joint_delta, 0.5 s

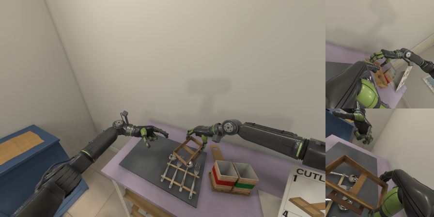R joints 87 49 -101 87 107 -33 -18, 569 -169 141, 4 17 -98, 69 71 15, 80, tips 15 1 125, 24 95 126, 6 96 126, -10 43 56, -22 42 51. L joints 56 25 -49 57 131 -78 4, 513 38 216, -70 -70 -13, -71 70 11, 96, tips 15 12 123, 24 -106 124, 7 -106 125, -10 -40 66, -21 -39 60. Torso joints 460. Camera 115 2 633, 86 3 -51, 3 -100 0

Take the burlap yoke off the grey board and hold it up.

R494612575619600589543485t501520501i499491502m500491500r500501500l500500500 L434482537499587528593500t500500500i500500501m500500500r500500500l500500500 T498
